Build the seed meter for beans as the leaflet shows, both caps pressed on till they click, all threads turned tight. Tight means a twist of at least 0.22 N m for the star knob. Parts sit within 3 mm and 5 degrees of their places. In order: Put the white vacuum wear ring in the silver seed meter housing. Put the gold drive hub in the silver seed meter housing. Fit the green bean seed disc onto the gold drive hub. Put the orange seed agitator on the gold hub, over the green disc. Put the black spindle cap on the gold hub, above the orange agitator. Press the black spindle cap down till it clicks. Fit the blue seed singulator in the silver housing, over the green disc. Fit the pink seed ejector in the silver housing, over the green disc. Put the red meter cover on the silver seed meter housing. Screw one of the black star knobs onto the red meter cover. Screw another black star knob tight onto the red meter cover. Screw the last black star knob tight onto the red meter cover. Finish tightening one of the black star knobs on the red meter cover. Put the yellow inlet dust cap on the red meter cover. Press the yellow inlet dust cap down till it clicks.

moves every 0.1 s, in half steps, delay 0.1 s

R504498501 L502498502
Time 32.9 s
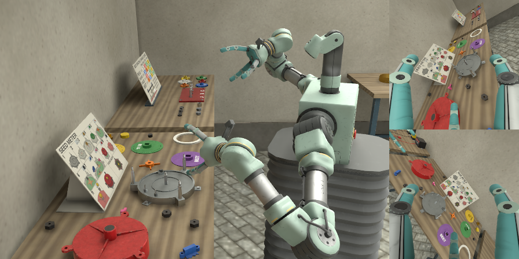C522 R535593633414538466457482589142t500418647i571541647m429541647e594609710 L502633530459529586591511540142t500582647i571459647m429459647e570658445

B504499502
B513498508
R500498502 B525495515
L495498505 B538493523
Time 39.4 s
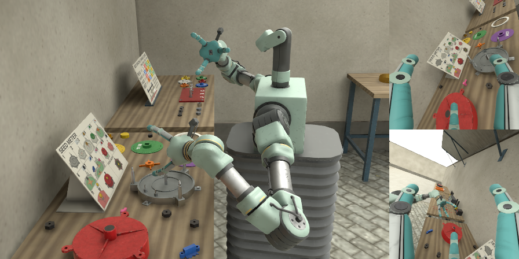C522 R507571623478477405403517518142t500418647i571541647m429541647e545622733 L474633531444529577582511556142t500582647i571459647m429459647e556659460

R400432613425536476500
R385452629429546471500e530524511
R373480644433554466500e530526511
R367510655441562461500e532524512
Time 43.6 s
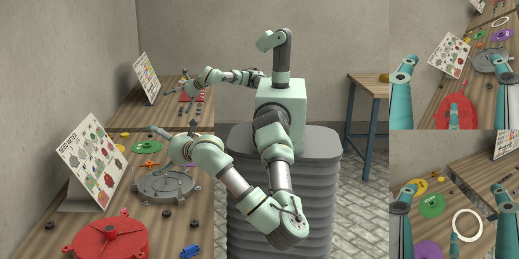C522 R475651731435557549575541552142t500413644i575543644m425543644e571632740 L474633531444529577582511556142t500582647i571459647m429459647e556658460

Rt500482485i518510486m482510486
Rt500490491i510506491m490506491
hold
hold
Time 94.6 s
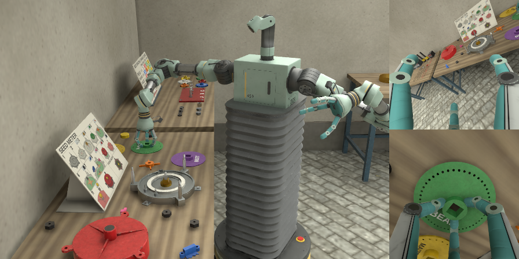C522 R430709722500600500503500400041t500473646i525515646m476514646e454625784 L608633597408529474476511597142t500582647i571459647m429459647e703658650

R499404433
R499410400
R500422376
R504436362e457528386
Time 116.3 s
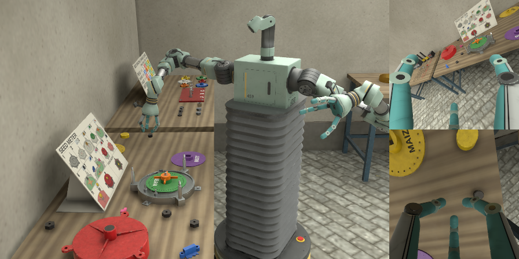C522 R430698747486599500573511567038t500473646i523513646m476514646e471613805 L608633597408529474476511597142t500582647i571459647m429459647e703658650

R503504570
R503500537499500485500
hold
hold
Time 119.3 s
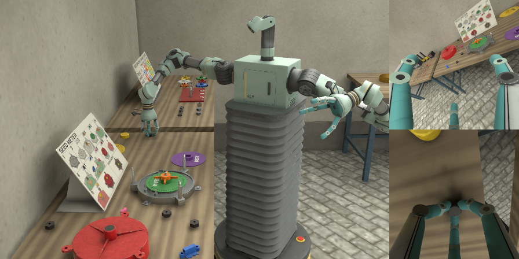C522 R430712759500600500574500567017t500485645i515508645m485510646e469616804 L608633597408529474476511597142t500582647i571459647m429459647e703658649

hold
hold
hold
Rt500528482i465482472m535477469
hold
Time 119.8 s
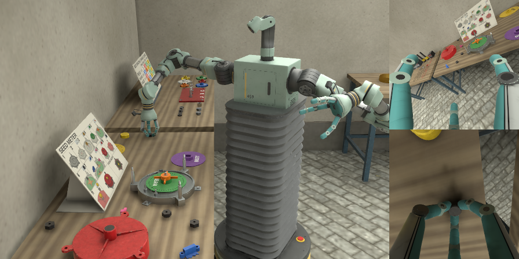C522 R430712759500600500574500567017t500485645i515508645m485510646e469616804 L608633597408529474476511597142t500582647i571459647m429459647e703658649

hold
R502470500500502500500
R501444494500506500500
R500418467500518500500
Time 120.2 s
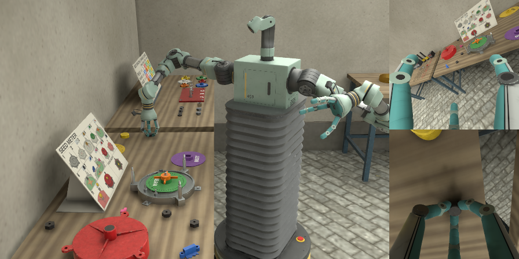C522 R430709758500600500575500567017t500485645i515508645m484509646e470615805 L608633597408529474476511597142t500582647i571459647m429459647e703658649

R499410433500530500500e488494488
R498416396500542500500e464510464
R498428373500548500500i465483472
R501442360500550500500
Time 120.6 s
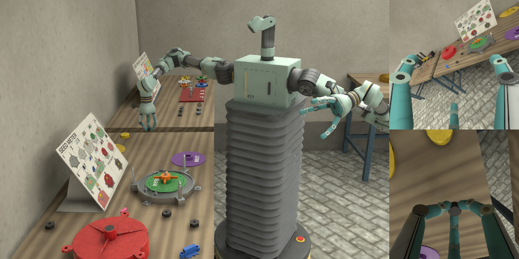C522 R430697746500600500585500553017t500485645i515508645m484509646e467615802 L608633597408529474476511597142t500582647i571459647m429459647e703658650

R504452356500550500500
R508460353500552500500
R511462351500552500500
R515466352500552500500
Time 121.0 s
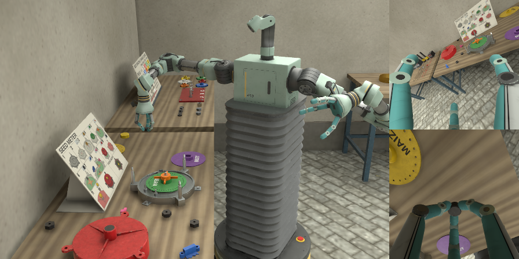C522 R430691724500600500596500529017t500485645i514509645m484509646e457620789 L608633597408529474476511597142t500582647i571459647m429459647e703658650

R517470350500552500500
R521474349500552500500
R523478350500554500500
R527482348498554500500
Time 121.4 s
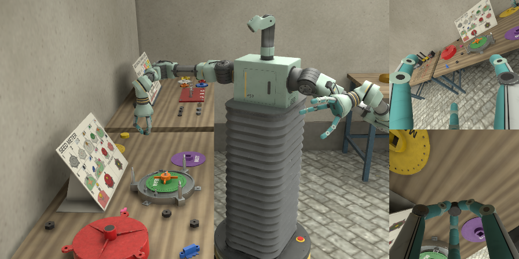C522 R433687702500600500600500503017t500485645i514509645m484509646e448627770 L608633597408529474476511597142t500582647i571459647m429459647e703658650

R531488351498554502500
R535492352500552502500
R537494352500552502500
R541496351500552500500
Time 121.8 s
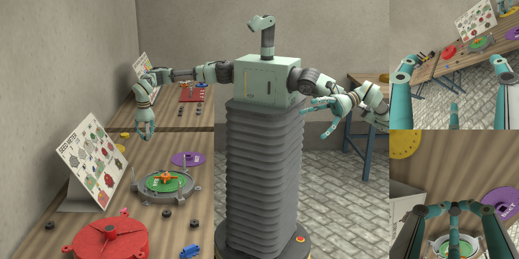C522 R437686679500600500597500475017t500485645i514509645m484509646e444630749 L608633597408529474476511597142t500582647i571459647m429459647e703658650

R545496352498552500500
R549498355498552500500i465483473m536478468
R550496357500552502500
R554496358500552502500
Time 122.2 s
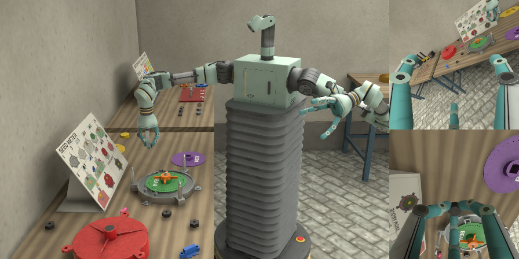C522 R444686657500600500587500451017t500485645i514509645m484509646e444631727 L608633597408529474476511597142t500582647i571459647m429459647e703658650

R558496358500552500500
R560496359498552500500
R564498362498552500500
R565496364498550502500
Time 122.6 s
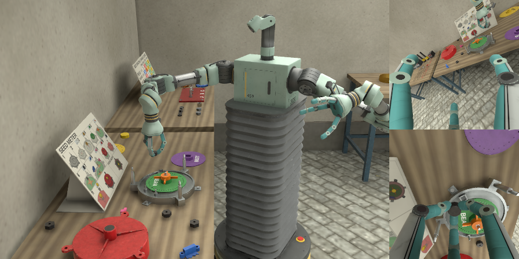C522 R452686635500600500570500429017t500485645i514509645m484509646e450629706 L608633597408529474476511597142t500582647i571459647m429459647e703658650

R568498369500550502500
R564496382498544502500
R556498403500538500500
R537498436498524500500i467482474m538479467
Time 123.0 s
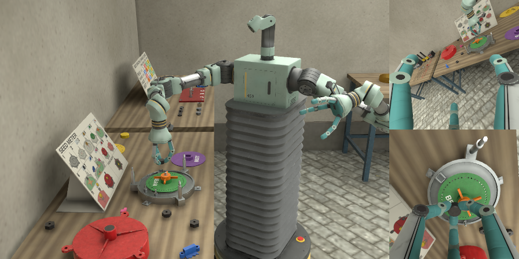C522 R462686616500600501551501414017t500485645i513509645m483508646e460627687 L608633597408529474476511597142t500582647i571459647m429459647e703658650

R521496467498514500500
R506496489
hold
hold
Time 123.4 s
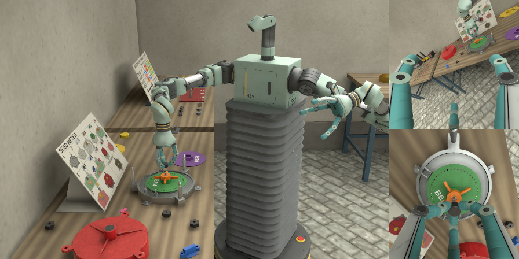C522 R465686612500600500546500411017t500485645i513509645m483509646e463627683 L608633597408529474476511597142t500582647i571459647m429459647e703658650

hold
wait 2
R499498506
hold
hold
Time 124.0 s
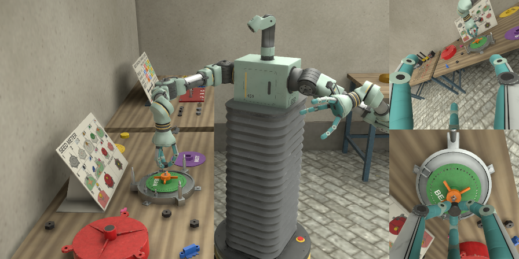C522 R465686612500600500546500411017t500485645i513509645m483509646e463627683 L608633597408529474476511597142t500582647i571459647m429459647e703658650

hold
hold
R499520504t499527482m539480466
R499538504
R499548504
